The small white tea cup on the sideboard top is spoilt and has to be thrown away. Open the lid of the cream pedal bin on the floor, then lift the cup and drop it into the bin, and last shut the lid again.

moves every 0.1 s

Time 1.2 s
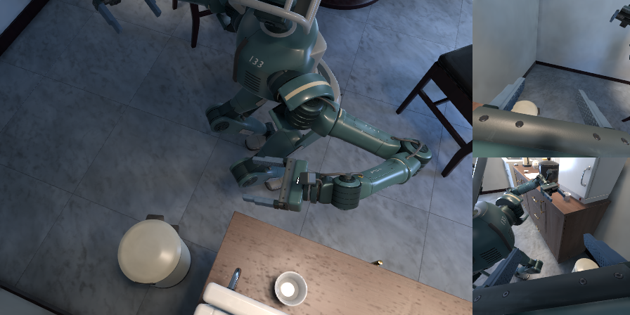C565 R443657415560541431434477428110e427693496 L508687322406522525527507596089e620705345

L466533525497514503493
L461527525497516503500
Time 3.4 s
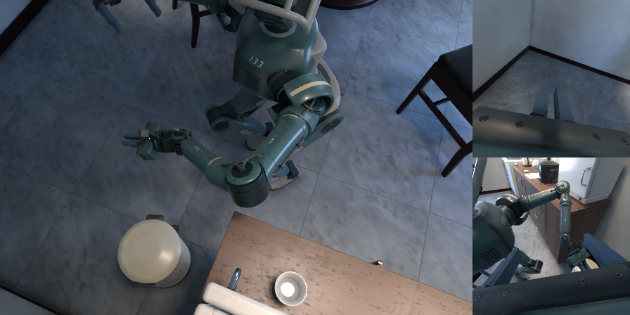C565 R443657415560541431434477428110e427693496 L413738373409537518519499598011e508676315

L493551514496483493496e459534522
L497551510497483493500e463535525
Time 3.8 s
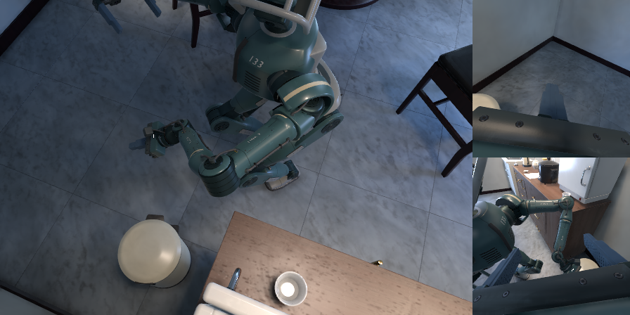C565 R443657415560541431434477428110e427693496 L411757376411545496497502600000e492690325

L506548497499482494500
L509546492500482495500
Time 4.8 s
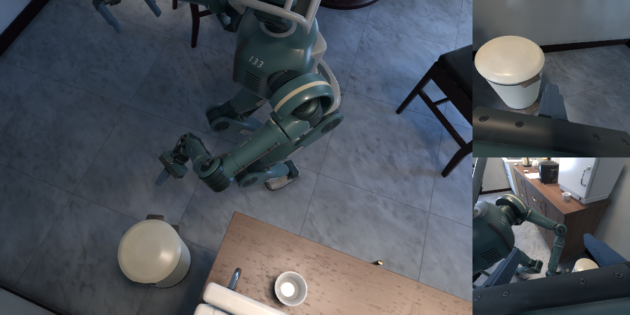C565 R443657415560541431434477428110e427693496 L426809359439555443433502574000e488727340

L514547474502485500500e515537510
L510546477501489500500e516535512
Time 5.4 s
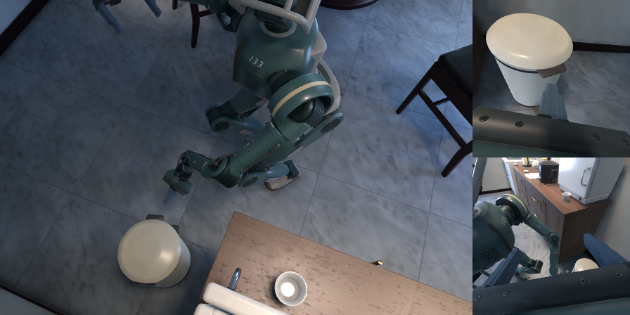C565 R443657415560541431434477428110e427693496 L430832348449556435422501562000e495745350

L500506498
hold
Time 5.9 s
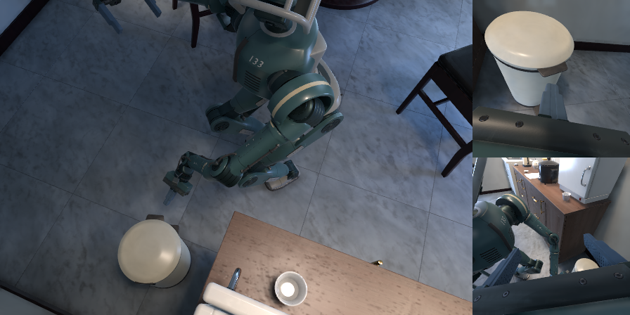C565 R443657415561540431434477428110e427693496 L429833348449556435422500562000e495746350

R500513500e500513500 L500513501e499512500
R500517500e500517499 L500517500e499517499
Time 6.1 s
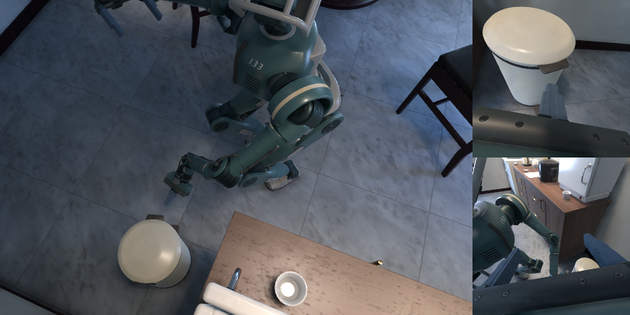C565 R443661415560541431434477428110e427696496 L430836348449556435422501562000e495748351

R500514500e500515499 L500515500e500515499
R500508500 L500508499e500508499
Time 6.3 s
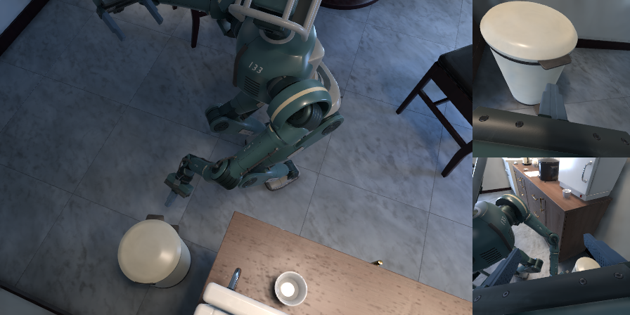C565 R443663415561540431434477428110e427700496 L430839348449556435422501562000e495752350

R500502500
hold
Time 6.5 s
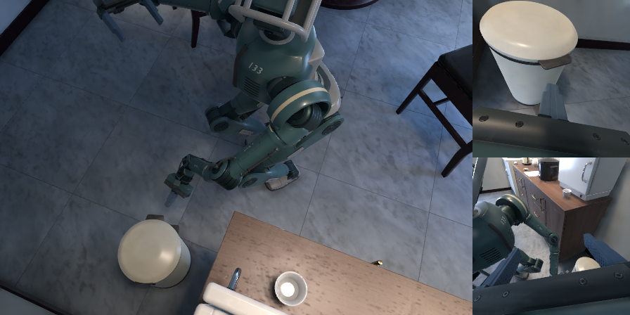C565 R443663415560540431434477428110e427700496 L429839348449556435422500562000e495752350

hold
L500500501
L499500500
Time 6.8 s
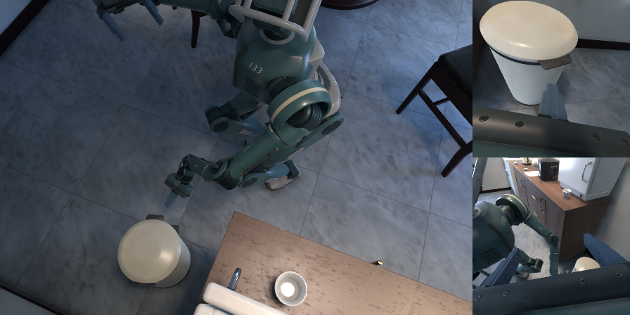C565 R443663415561540431434477428110e427700496 L429839348449556435422501562000e495752350

L496504496500502501500
L492509491500505501500
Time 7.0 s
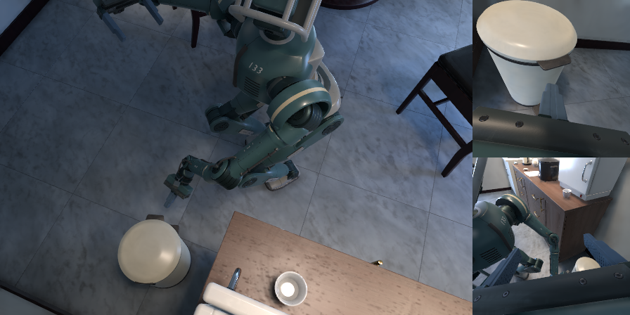C565 R443663415561540431434477428110e427700496 L428840347447556436423500564000e495752351

L488513487501507500500
L485515484501507500500e507510504
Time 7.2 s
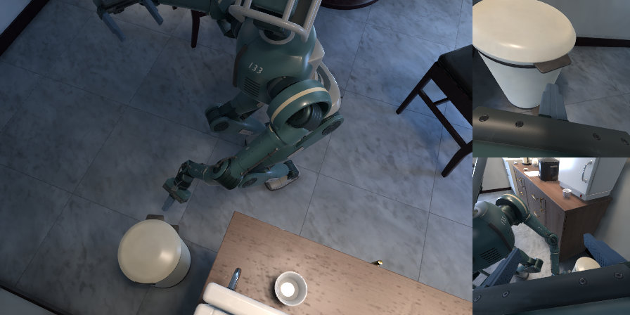C565 R443664415560540431434477428110e427700496 L425843344444556439427500568000e496753351

L486514484500506500500e507512507
L489511485e504508510
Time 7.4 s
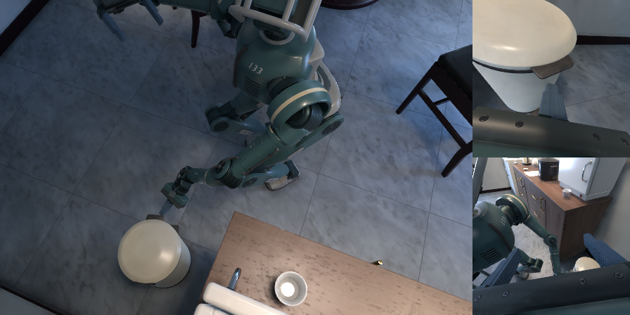C565 R443664415560540431434477428110e427700496 L423846340441556441429500571000e497756353

L492498490500502500500e500498499
L496485496e497489483
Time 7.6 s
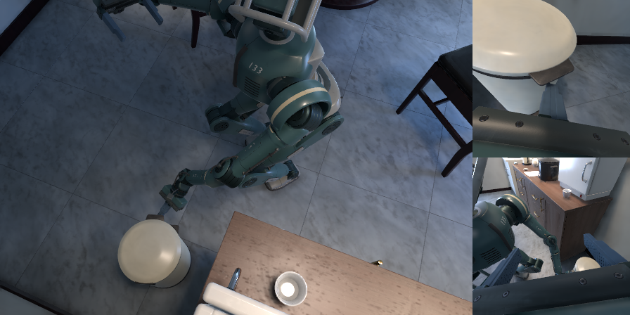C565 R443663415561540431434477428110e427700496 L421845338441556442430500571000e497756353

L498474496500498500500e496482475
L498470495500496500500e495480476
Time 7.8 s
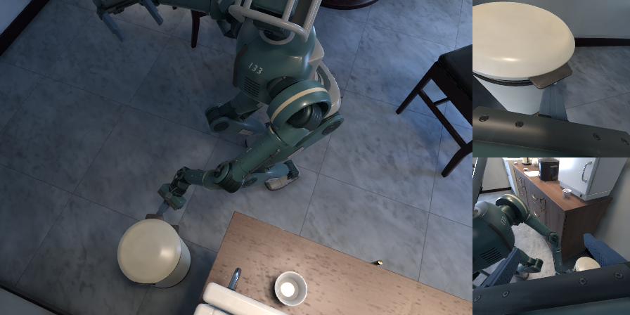C565 R443664415561540431434477428110e427700496 L421841338442556441429500571000e497753348

L497466491500491500500
L496465487500486500500
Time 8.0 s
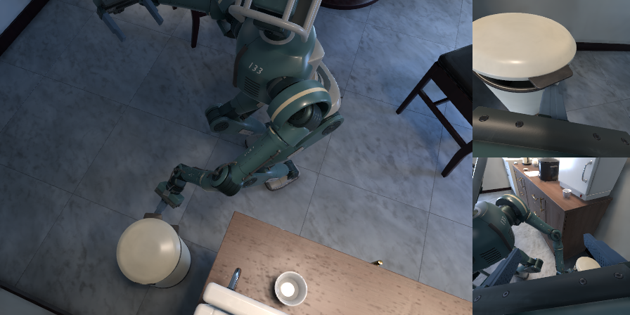C565 R443664415561540431434477428110e427700496 L421832337447557437424500565000e495748344

L496465484500482500500
L497468482500481500500
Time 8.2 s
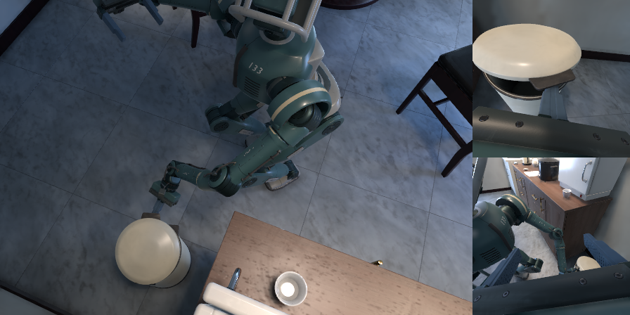C565 R443663415561540431434477428110e427700496 L420825334455557431416499554000e494745342

L497470482500481499500
L497472482500482499500
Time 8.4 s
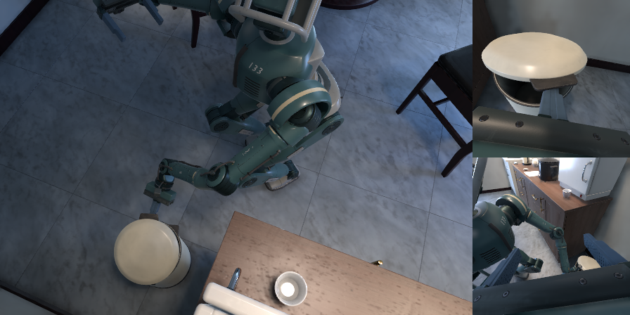C565 R443664415561540431434477428110e427700496 L419819330466557426409500542000e492743342

L496470481500482500500
L496468479500482500500
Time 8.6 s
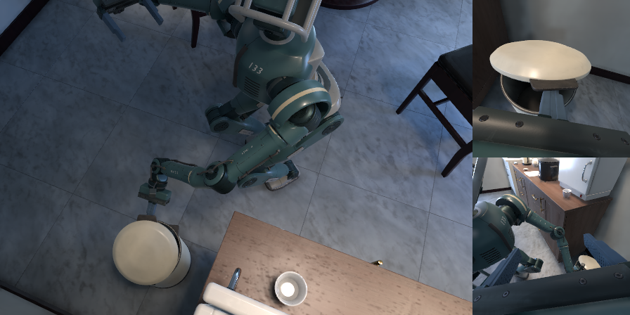C565 R443664415561540431434477428110e427700496 L419813326476557422404500530000e490741343

L495463473500485500500
L496460467499490500500
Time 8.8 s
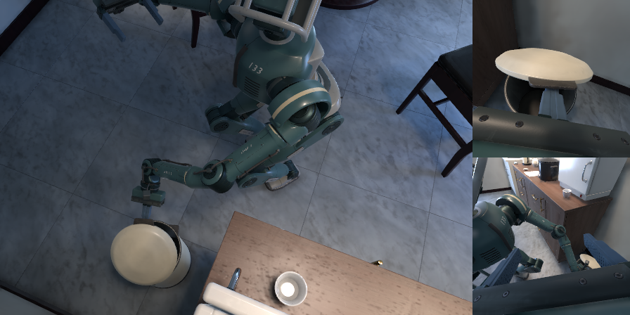C565 R443664415561540431434477428110e427700496 L418804320484557420402500520000e489737342

L496460461496495501500e500477481
L496464458493499501500e504478480
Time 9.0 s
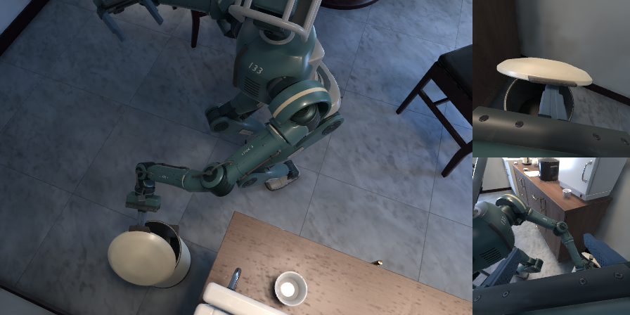C565 R443663415561540431434477428110e427700496 L417796311485555417402499517000e489732338

L496468454492501501500e506482481
L497473452493502501500
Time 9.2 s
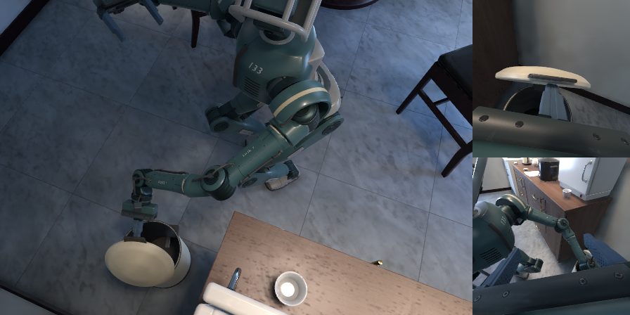C565 R443663415561540431434477428110e427700496 L416789301484550415402500518000e490728334

L496478450493501502500
L496483448493501502500
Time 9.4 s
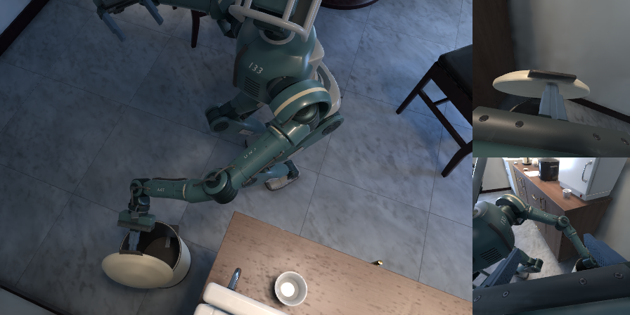C565 R443664415560540431434477428110e427700496 L415785290483545412402499519000e491726331

L496488450493501501500
L496492455494501501500
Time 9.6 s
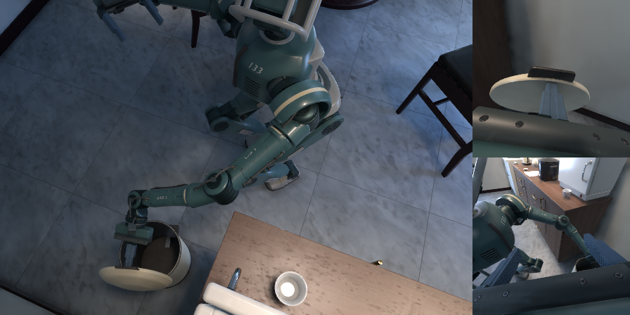C565 R443664415560540431434477428110e427700496 L415783279482541410402500519000e492726330

L497497467496501501500
L498499476498501501500
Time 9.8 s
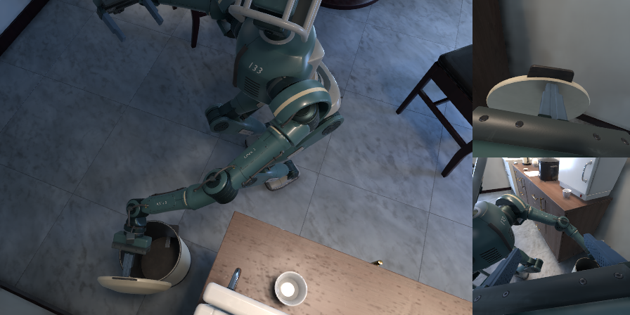C565 R443664415560540431434477428110e427700496 L414782273481538410402500520000e491727331

L499500486
hold
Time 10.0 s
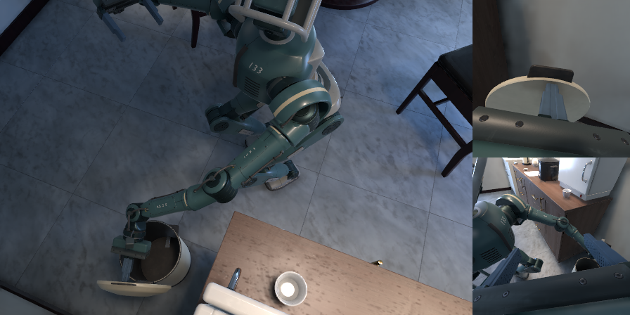C565 R443664415560540431434477428110e427700496 L414782270481538409402499520000e491728332

hold
hold
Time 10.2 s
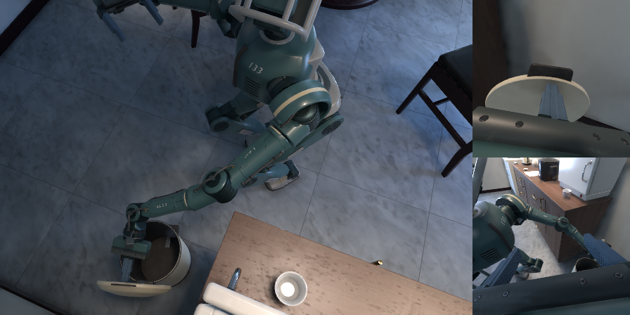C565 R443664415560540431434477428110e427700496 L414782271481538410402499520000e491728332

hold
L500493506500499500500
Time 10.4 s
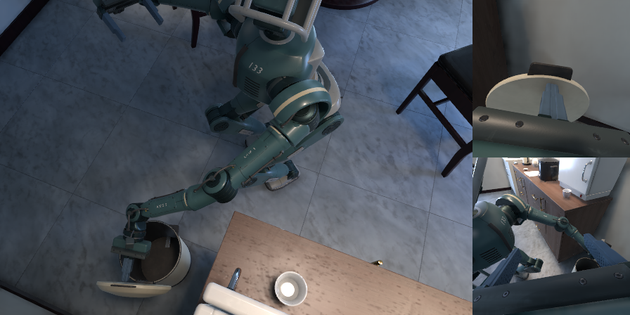C565 R443664415560540431434477428110e427700496 L414782271481538409402500520000e491728332

L499485512500498500500
L498473515502495499500
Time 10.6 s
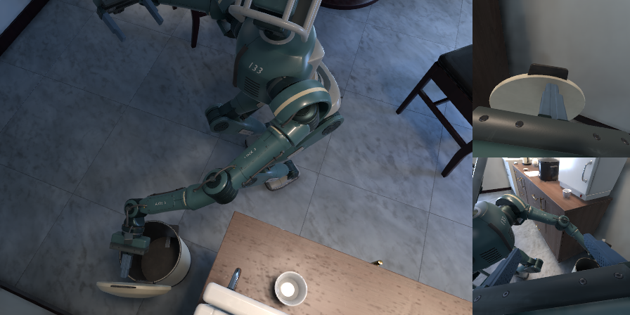C565 R443664415561540431434477428110e427700496 L414779273482538409402499519000e491726331

L496464515504492499510
L495454514505489499509e487474508
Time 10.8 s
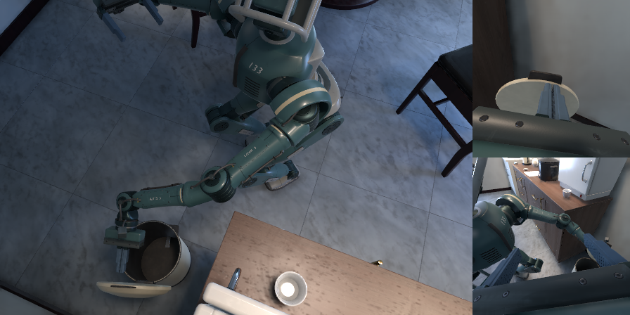C565 R443664415561540431434477428110e427700496 L413769277489542410401500512006e490722331

L496449512506488499514e483472512
L498446509507488499500
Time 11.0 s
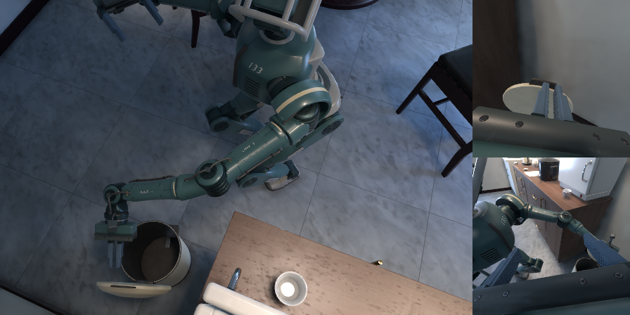C565 R443663415561540431434477428110e427700496 L412757279498546411400500502014e487716333

L501446507507489499515
L505446505506492500500
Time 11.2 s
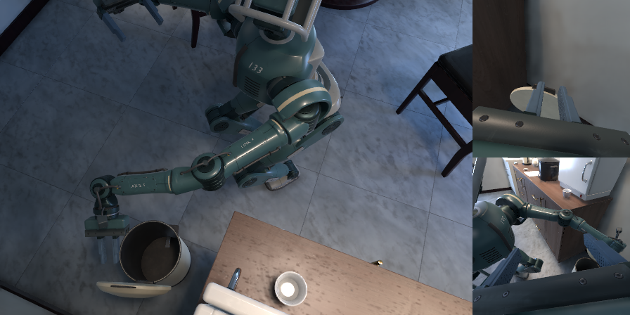C565 R443664415561540431434477428110e427700496 L412746281505551414400500495024e484710335

L509446504506495500509
L515447502505500500500
